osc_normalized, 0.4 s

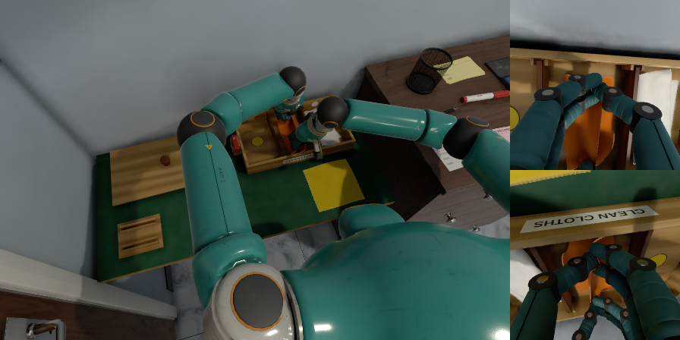R 502 39 43, 29 18 -94, -13 98 15, 0, tips 0 -5 146, 12 2 147, -12 2 147. L 616 52 50, 33 -8 -94, 13 -98 13, 0, tips 0 6 146, 12 -1 146, -12 -1 147. Base. Camera 3 220 814, 48 -4 -87, -13 -99 -3

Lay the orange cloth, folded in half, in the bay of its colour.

[0.000, 0.000, 0.000, 0.000, 0.000, 0.000, 0.90, 0.000, -0.130, 0.032, 0.000, 0.130, 0.028, 0.000, 0.131, 0.026, 0.000, 0.000, 0.000, 0.000, 0.000, 0.000, 0.90, 0.000, 0.129, 0.030, 0.000, -0.131, 0.026, 0.000, -0.130, 0.021, 0.000, 0.000, 0.000]
